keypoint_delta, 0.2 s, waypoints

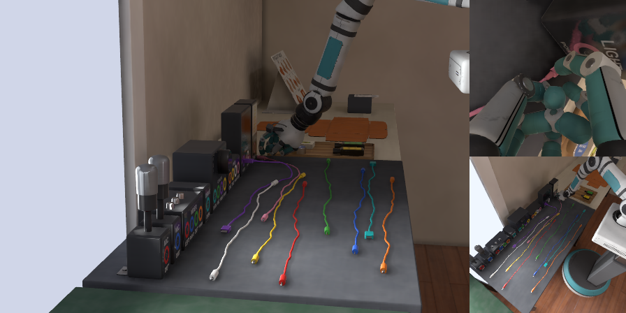R 114 500 2304, -54 74 39, 37 -21 91, 21, tips 0 12 127, 25 -8 146, 16 21 146, 14 -10 106, 22 8 83. Base. Camera 519, 0 21 98, 100 0 0

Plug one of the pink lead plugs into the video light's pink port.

R500513500495502488505496513t500516473i500500500m500500500r498493487l498498511 B500500500
